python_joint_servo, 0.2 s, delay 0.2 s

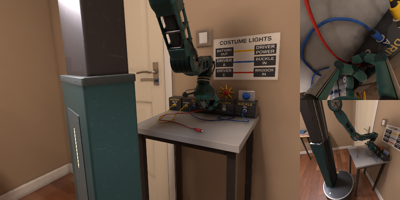R joints -27 27 67 1 -111 3, 506 210 23, 36 15 -92, 84 37 39, 21, tips 0 29 106, 12 7 134, -12 7 134. Torso joints 731. Base. Camera -265 -487 273, 52 84 -18, 84 -54 -5
arm.servo_j([-0.464, 0.479, 1.165, 0.010, -1.945, 0.058])
arm.gripper.move(0.021)
arm.move_thumb(0.000, 0.029, 0.106)
arm.move_index(0.012, 0.007, 0.134)
arm.move_middle(-0.012, 0.007, 0.134)
torso.move(0.731)
base.move(0.000, 0.000, 0.000)

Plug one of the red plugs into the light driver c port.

arm.servo_j([-0.466, 0.445, 1.223, 0.011, -1.958, 0.061])
arm.gripper.move(0.006)
arm.move_thumb(0.000, 0.029, 0.104)
arm.move_index(0.004, 0.003, 0.129)
arm.move_middle(-0.004, 0.003, 0.129)
